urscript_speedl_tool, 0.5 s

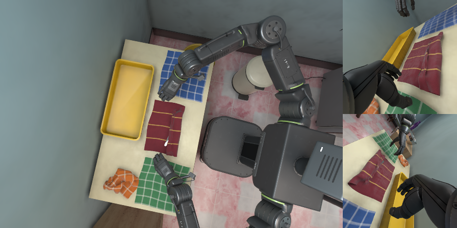R -14 824 163, -26 96 13, -45 0 -89, 40, tips 12 13 105, 18 65 105, 3 66 105, -11 66 102, -23 68 92. L -33 912 -151, -9 99 11, 63 14 -76, 57, tips 12 -4 104, 18 -74 106, 4 -73 105, -10 -74 102, -23 -74 92. Base. Camera 995, 0 100 8, 100 0 0

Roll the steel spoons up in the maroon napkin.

speedl(in_tool([0.009, 0.008, -0.006, 0.00, 0.08, -0.03]), a=5) # right
rq_move(129) # right
set_thumb([0.000, 0.000, 0.000]) # right
set_index([0.000, 0.000, 0.000]) # right
set_middle([0.000, 0.000, 0.000]) # right
set_ring([0.000, 0.000, 0.000]) # right
set_little([0.000, 0.000, 0.000]) # right
speedl(in_tool([0.000, 0.000, 0.000, 0.00, 0.00, 0.00]), a=5) # left
rq_move(75) # left
set_thumb([0.000, 0.000, 0.000]) # left
set_index([0.000, 0.000, 0.000]) # left
set_middle([0.000, 0.000, 0.000]) # left
set_ring([0.000, 0.000, 0.000]) # left
set_little([0.000, 0.000, 0.000]) # left
set_base([0.000, 0.000, 0.000])
